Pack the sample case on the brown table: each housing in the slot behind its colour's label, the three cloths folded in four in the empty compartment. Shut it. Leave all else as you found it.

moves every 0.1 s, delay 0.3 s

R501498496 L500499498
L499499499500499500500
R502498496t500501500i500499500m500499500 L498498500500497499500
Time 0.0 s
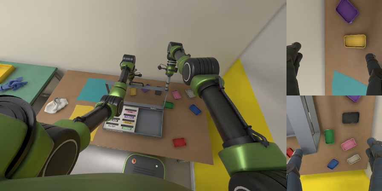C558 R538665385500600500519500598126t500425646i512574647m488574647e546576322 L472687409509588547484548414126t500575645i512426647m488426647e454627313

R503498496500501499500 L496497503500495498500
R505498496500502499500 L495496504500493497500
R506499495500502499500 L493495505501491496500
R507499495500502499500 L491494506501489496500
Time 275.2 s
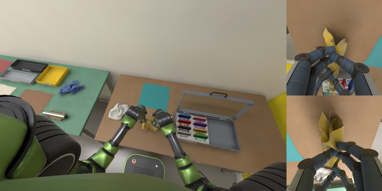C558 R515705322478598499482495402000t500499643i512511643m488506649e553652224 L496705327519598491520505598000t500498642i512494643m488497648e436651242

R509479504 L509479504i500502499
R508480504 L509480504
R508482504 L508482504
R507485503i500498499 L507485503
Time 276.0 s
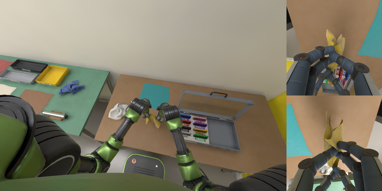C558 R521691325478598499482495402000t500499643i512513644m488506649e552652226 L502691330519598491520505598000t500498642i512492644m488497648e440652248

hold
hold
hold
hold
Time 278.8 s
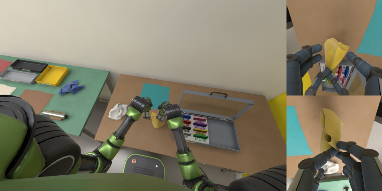C558 R522689326479598499482495402000t500499643i512513644m488506649e552652227 L503689331519598491520505598050t500534646i512467647m488467647e441652250

hold
hold
hold
hold
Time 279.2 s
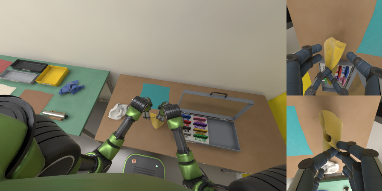C558 R522689326479598499482495402000t500499643i512513644m488506649e552652227 L503689331519598491520505598050t500534646i512467647m488467647e441652250

hold
hold
hold
hold
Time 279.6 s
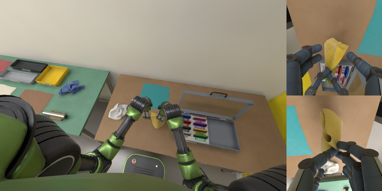C558 R522689326479598499482495402000t500499643i512513644m488506649e552652227 L503689331519598491520505598050t500534646i512467647m488467647e441652250

hold
hold
hold
hold
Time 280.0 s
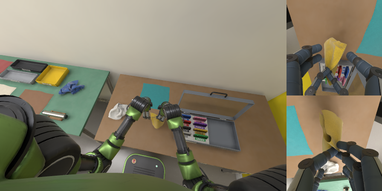C558 R522689326479598499482495402000t500499643i512513644m488506649e552652227 L503689331519598491520505598050t500534646i512467647m488467647e441652250

hold
hold
L501501502501501500500t500499500i500501500m500501500
L503503505501502499500t500495499i500504499m500504499
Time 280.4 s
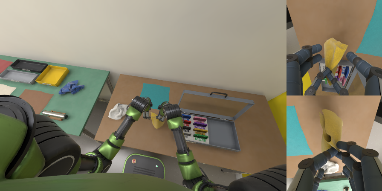C558 R522689326479598499482495402000t500499643i512513644m488506649e552652227 L503689331519598491520505598050t500534646i512467647m488467647e441652250

L506505508501504499500t500498500i500502500m500502500
L507507509501504499500t500494499i500504499m500504499
L508510508501505499500t500501500i500500501m500500501
L508512506502505499500t500501500
L508514503502506499500i500499500m500499500
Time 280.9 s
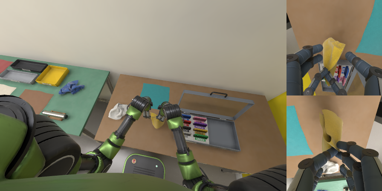C558 R522689326479598499482495402000t500499643i512513644m488506649e552652227 L505690333520598491523504597045t500531645i512469646m488469646e442652252

L507515501502505499500
L507515500501505499500
L506516499501505499500
L505514498501504499500
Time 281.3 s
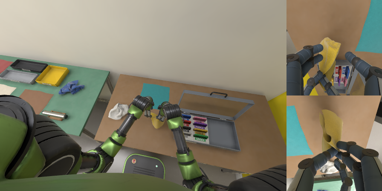C558 R522689326479598499482495402000t500499643i512513644m488506649e552652227 L507694336520598492529502596045t500531645i512469647m488470647e443652253

L504511498501503499500
L503507498501502499500
L501503499
hold
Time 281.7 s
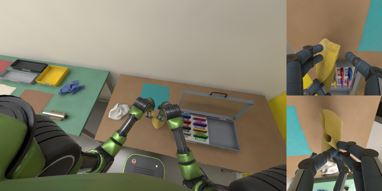C558 R522689326479598499482495402000t500499643i512513644m488506649e552652227 L510700336521597492535501594045t500531645i512470646m488470646e443652253

hold
hold
L500501499t500495500i500504500m500505500
L501503499
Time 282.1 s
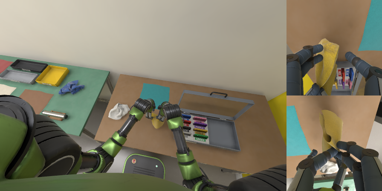C558 R522689326479598499482495402000t500499643i512513644m488506649e552652227 L510702336521597492536500593045t500531645i512470646m488470646e443652253

Li500504500
Lt500496500i500504500m500504500
Lt500496500i500504500m500504500
Lt500496500i500504500m500504500
Lt500496500i500504500m500504500
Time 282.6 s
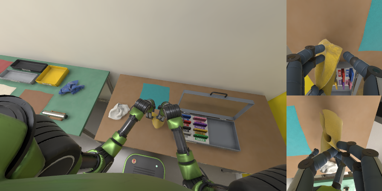C558 R522689326479598499482495402000t500499643i512513644m488506649e552652227 L510702336521597492536500593036t500527645i512473646m488474646e443652253

Lt500496500i500504500m500504500
Lt500496500i500504500m500504500
Lt500496500i500504500m500504500
Lt500496500i500504500m500504500
